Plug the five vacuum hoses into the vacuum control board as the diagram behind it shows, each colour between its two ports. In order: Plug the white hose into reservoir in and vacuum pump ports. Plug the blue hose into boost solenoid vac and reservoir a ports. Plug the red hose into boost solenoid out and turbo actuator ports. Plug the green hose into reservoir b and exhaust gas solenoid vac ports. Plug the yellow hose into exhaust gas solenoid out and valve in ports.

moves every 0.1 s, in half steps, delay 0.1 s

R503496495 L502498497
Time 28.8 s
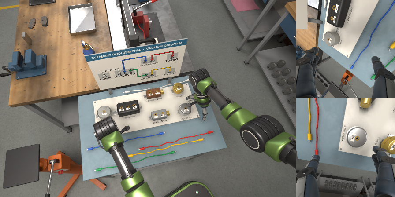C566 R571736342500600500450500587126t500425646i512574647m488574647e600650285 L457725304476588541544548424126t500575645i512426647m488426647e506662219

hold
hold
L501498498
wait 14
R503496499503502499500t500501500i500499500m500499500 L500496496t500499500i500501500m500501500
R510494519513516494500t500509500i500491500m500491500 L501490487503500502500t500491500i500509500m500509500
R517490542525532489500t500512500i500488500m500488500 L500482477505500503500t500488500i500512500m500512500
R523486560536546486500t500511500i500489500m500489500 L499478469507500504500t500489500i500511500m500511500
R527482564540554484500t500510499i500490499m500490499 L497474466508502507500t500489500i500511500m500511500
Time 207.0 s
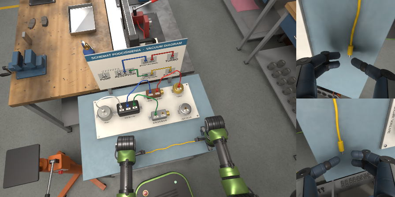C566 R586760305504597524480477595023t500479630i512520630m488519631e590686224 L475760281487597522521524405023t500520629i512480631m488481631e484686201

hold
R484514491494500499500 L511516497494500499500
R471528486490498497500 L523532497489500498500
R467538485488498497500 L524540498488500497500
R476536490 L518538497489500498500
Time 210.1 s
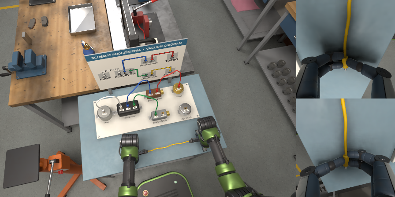C566 R581768303506598517478484596004t500490626i512512631m488511631e589686229 L479768280488598514521516403004t500509625i512488630m488489630e484686207

hold
hold
R507484504516498512500 L505484507518498497500
R514468512534496525500 L513470517538494494500
R529452526549496535500 L530454531554490490500t500483488i500518489m500518489
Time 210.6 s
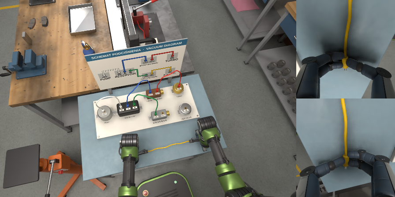C566 R581767303504598519478483596004t500490626i512512631m488511631e589686228 L479768281488598515521517404004t500509625i512489630m488489630e484686206

R541442540558496540500t500514491i500486491m500486491 L545446542563486488500t500486491i500515491m500515491
R552438553557500545500t500516489i500484490m500484490 L560440556566482485500t500485490i500516490m500516490
R558440564556502546500t500518487i500482488m500482488 L569442568567480481500t500483487i500518488m500518488
R555444569551504548500t500519486i500481488m500481488 L571446573564480473500t500482486i500519487m500519488
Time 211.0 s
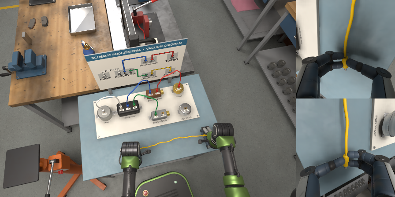C566 R586759310483588545484453587004t500491626i512512631m488511631e588684216 L485760288491589544529545415004t500509625i512489631m488489630e484686194

R550448566546506548500 L568450574561480463500
R540450563542508547500 L563454571557480457500
R531452557536510549500 L559454569556480451500
R519452555533514551500 L557454565554478450500
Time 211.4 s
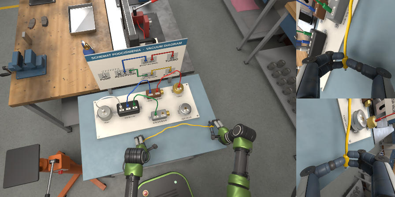C566 R593750321464566566502430571004t500491626i512512631m488511631e582685218 L497752300498571571547563438004t500509625i512489631m488489630e483685187

R507452555529516554500t500517487i500482488m500482488 L554454566552474449500
R493452552524518558500t500515490i500485490m500484490 L551454567551470451500
R481452549520518560500t500513492i500486492m500486492 L550456566549466452500
R462456545514520564500t500514491i500485491m500485491 L549456568548462454500
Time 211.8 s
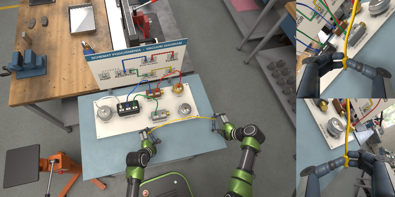C566 R595742331454541579529424557004t500491626i512512631m488511631e583685224 L506744312503547588571561465004t500509625i512489631m488489630e482685186

R447456543510522566500 L547456567545460454500
R430460538502522568500t500516489i500484490m500483490 L547460567541454457500
R415462534498522568500t500518487i500482488m500482488 L548464565536450461500
R409468530491522567500t500519485i500481487m500481487 L552468562533450463500
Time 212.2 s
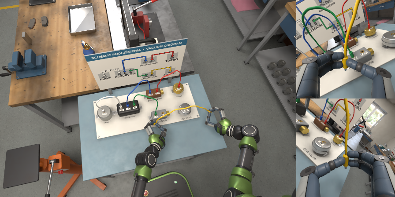C566 R587735338453519586561437547004t500491626i512512631m488511631e585686227 L514736323492524597589546496004t500509625i512489631m488489630e482686191

R403474527486520564500 L556470558530454464500t500483488i500518489m500518489
R401480523482518559500 L557472556529454466500t500485490i500516490m500516490
R396484520479516557500 L558476555525454468500t500488493i500514492m500514492
R413490514482512547500 L547482543521462475500
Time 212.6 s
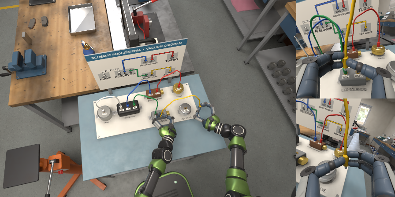C566 R573730344459509591584466541004t500491626i512512631m488511631e586686225 L521732334469512594593525527004t500509625i512489631m488489630e487686205

R445494507 L530490524t500485490i500516490m500516490
R474498501 Lt500486491i500515490m500515491
Rt500517487i500482488m500482488 Lt500487492i500514491m500514492
Rt500514491i500485491m500485491
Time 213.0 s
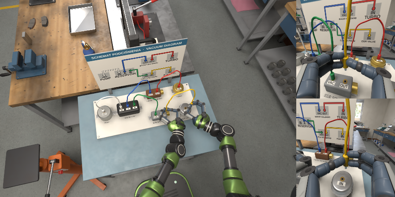C566 R562729347463508592591487538004t500491626i512512631m488511631e587686224 L527730339455507589589512544004t500510626i512489631m488489630e495683217

Rt500513492i500486492m500486492
L498498499
hold
hold
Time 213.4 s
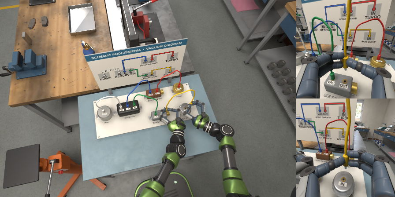C566 R562729346462508592591487539004t500491626i512512631m488511631e587686224 L527730339455507589589512544004t500510626i512489631m488489631e496683217

L498498499
hold
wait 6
R499500497 L499500497
R499512497e500514500 L499510497e502512501
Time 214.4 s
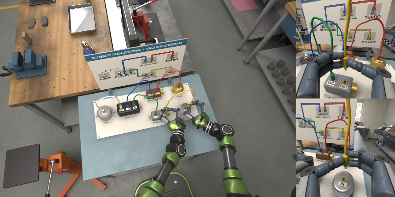C566 R562729347462508592591487539004t500491626i512512631m488511631e587686224 L527730339455507589589512544004t500510626i512489631m488489631e496683217

R499528497e500530500 L499528497e502530501
R499542497e500546500 L499542497e502546501
R498546499e500550500 L498546499e502550501
R498538499e500542500 L498538499e500542500
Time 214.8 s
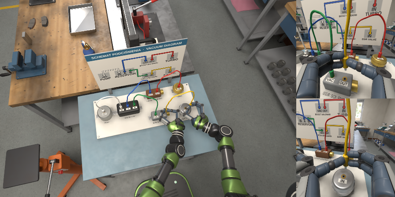C566 R562733346462508592591487539004t500491626i512512631m488511631e587689224 L527734339455507589589512544004t500510626i512489631m488489631e496687217

hold
L499508497
hold
hold
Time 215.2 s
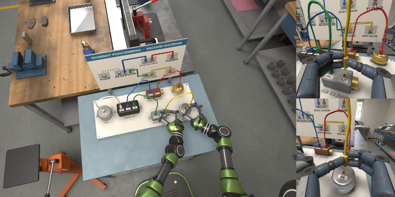C566 R562737347462508592591487539004t500491626i512512631m488511631e587694224 L527738340455507589589512544004t500510626i512489631m488489631e496692217

R499498497
R499498497
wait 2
R493514505 L494514503500498500500
R487528511 L488528509
R486534513 L485534510502498501500
R490530510501500498500 L489530507
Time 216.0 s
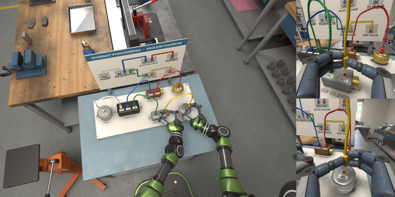C566 R561739347462508592591487539004t500491626i512512631m488511631e588694226 L526740340454507589589512545004t500510626i512489631m488489631e496692219

R493520505 L494520503
hold
hold
hold
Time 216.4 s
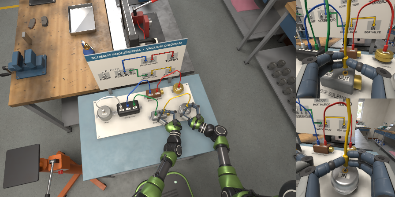C566 R559743349462508592591486539004t500491626i512512631m488511631e588695229 L525744342454506588588512545004t500510626i512489631m488489631e498691222

hold
hold
R498504499 L499506497
R499510497502500501500 L498512496
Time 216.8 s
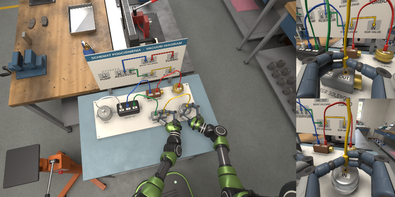C566 R559743349462508592591486539004t500491626i512512631m488511631e588695229 L525744341454506588588512545004t500510626i512489631m488489631e498691222

R499512497 L498514496
R498512499 L498512499
R499510502 L499510502
R496512502 L497512501
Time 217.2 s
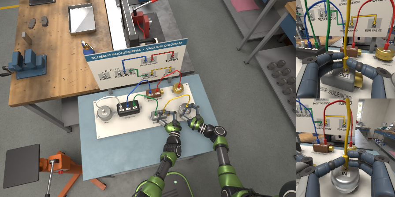C566 R559745349462507592591487539004t500491626i512512631m488511631e588695230 L525746341454506589588512545004t500510626i512489631m488489631e499690224

R497512501 L498512499
R499512497 L499512497
Rt500514491i500485490m500485491 Lt500486491i500515491m500515491
Rt500516489i500483489m500483490 Lt500484489i500517489m500517489
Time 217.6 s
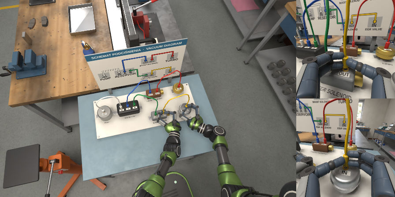C566 R559747349462507592591486539004t500491626i512512631m488511631e588695232 L525748342454506588588512545004t500510626i512489631m488489631e500689226

Rt500518487i500482488m500481488 Lt500482487i500518488m500518488
Rt500519485i500481487m500481487 L498506496t500482486i500519487m500519487
hold
hold
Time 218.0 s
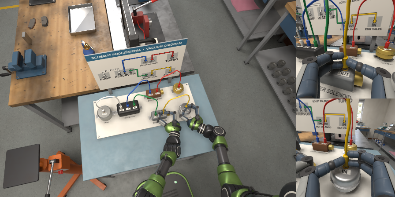C566 R559747349462507592591486539004t500491626i512512631m488511631e588695232 L525748342454506589588512545004t500509626i512489631m488489631e500689226

R499508497 L498510496
R499512497 L498514496
R499518497 L498518496
R499520497 L498520496
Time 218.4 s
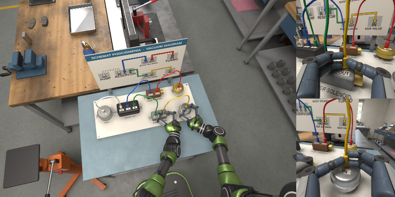C566 R559748349462506592591486538004t500491626i512512631m488511631e588695233 L525749342454506589588512545004t500509626i512489631m488489631e501689227

R499522497 L498522496
R499524497 L498524496497500501500
hold
R501516498497500501500
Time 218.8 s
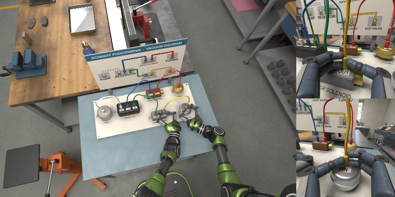C566 R559749349462506592591486538004t500491626i512512631m488511631e589695234 L525750342454505589588511545004t500509626i512489631m488489631e502688229

hold
hold
hold
hold
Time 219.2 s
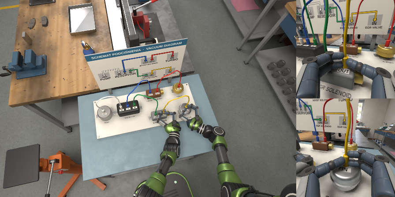C566 R559749349462506592591487539004t500491626i512512631m488511631e589695235 L525750342454506589588512545004t500509625i512489631m488489631e502687230

R499508497t500516488i500483489m500483489 L499508497t500484488i500517489m500517489
R498500499500500500500t500504497i500495495m500495495 L499500497500500500500t500496497i500505495m500505495
R499498497t500489503i500508499m500509499 L499498497t500511503i500492499m500491499
R500498496t500483504i500513500m500513500 L500498496t500517504i500487500m500487500
R504494486t500482504i500514500m500514500 L505494487t500518504i500486500m500486500
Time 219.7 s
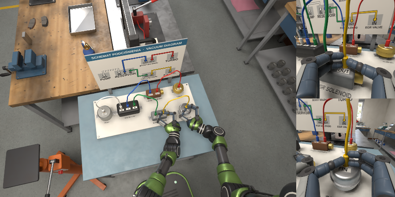C566 R559749349462506592591487539007t500489626i512513630m488513630e589695234 L525750342454506589588512545007t500511626i512487630m488487630e502688229

R509488473t500490502i500509501m500508501 L511488474t500510502m500491501
R518476448t500497500i500503500 L523474449t500503500i500497500m500497500
R526464427 L533464427
R528458408i500499500 L533458411t500499500
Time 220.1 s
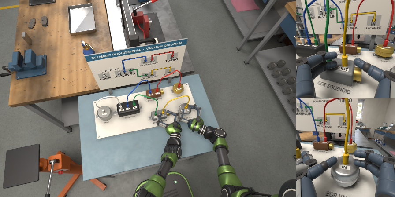C566 R561748346462506592591487539036t500473630i512526631m488525630e588695229 L526749339454506589588512545036t500527629i512474630m488474630e500690224

R525460401 L528460403
R521466408 L521466408
R516472421 L516472421
R511478442 L512480440
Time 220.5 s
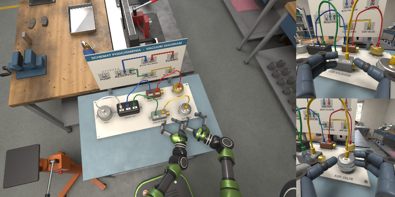C566 R565742331462506592591487539035t500473629i512525631m488525631e584693214 L531743324454506589588512545035t500526629i512475630m488475630e494693210

R508486458 L509486457
R505492475 L505492475
hold
hold
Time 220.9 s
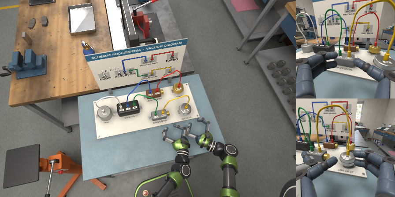C566 R567739324462506592591487539035t500473629i512525631m488525631e580691208 L533740316454506589588512545035t500526629i512475630m488475630e490694205

hold
L499498497
hold
hold
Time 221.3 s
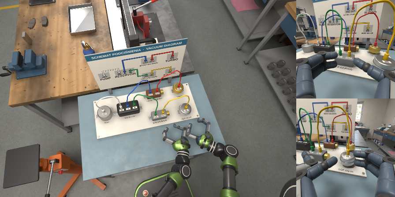C566 R567739323462506592591487539035t500473629i512525631m488525631e580691207 L533740316454506589588512545035t500526629i512475630m488475630e490694204

hold
hold
hold
hold
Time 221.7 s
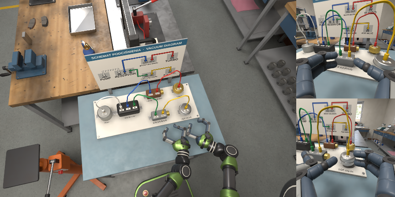C566 R567739323462506592591487539035t500473629i512525631m488525631e580691207 L533740316454506589588512545035t500526629i512475630m488475630e489694204

done
